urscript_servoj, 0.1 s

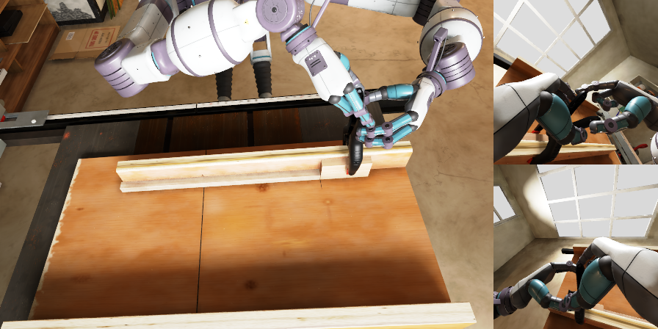R joints 130 10 -68 89 62 -72 94, 775 296 272, 0 64 -77, 100 0 0, 49, tips 22 12 154, 22 108 156, 9 56 79. L joints 100 73 -53 99 139 -37 32, 776 302 230, -1 -98 -18, -100 0 0, 66, tips 22 -15 153, 30 -104 154, 6 -101 154. Torso joints 308. Camera 1292 92 814, -57 -6 -82, 2 100 -9
servoj([2.2729, 0.1672, -1.1800, 1.5584, 1.0890, -1.2625, 1.6391]) # right
rq_move(149) # right
set_thumb([0.022, 0.012, 0.154]) # right
set_index([0.022, 0.108, 0.156]) # right
set_middle([0.009, 0.056, 0.079]) # right
servoj([1.7464, 1.2751, -0.9174, 1.7352, 2.4199, -0.6483, 0.5570]) # left
rq_move(113) # left
set_thumb([0.022, -0.015, 0.153]) # left
set_index([0.030, -0.104, 0.154]) # left
set_middle([0.006, -0.101, 0.154]) # left
set_torso([0.308])

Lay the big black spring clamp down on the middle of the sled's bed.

servoj([2.2997, 0.1576, -1.1587, 1.5328, 1.1092, -1.2800, 1.6195]) # right
rq_move(185) # right
set_thumb([0.023, 0.043, 0.149]) # right
set_index([0.024, 0.077, 0.152]) # right
servoj([1.7985, 1.2702, -0.9276, 1.7273, 2.3978, -0.6678, 0.6052]) # left
rq_move(148) # left
set_thumb([0.024, -0.043, 0.149]) # left
set_index([0.030, -0.087, 0.153]) # left
set_middle([0.007, -0.090, 0.152]) # left
